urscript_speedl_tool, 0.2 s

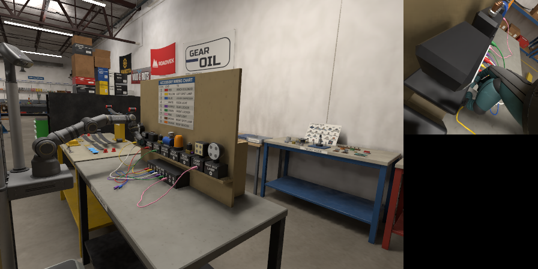R -452 342 1587, 6 95 32, 58 23 -78, 3, tips 12 28 90, 15 49 93, 6 38 53. Base. Camera 1383, 1 15 99, 100 -4 0

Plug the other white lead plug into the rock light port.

speedl(in_tool([-0.003, 0.000, 0.002, 0.00, 0.00, 0.00]), a=5)
rq_move(255)
set_thumb([-0.018, -0.070, 0.039])
set_index([-0.015, 0.071, 0.049])
set_middle([0.000, 0.000, 0.000])
set_base([0.000, 0.000, 0.00])
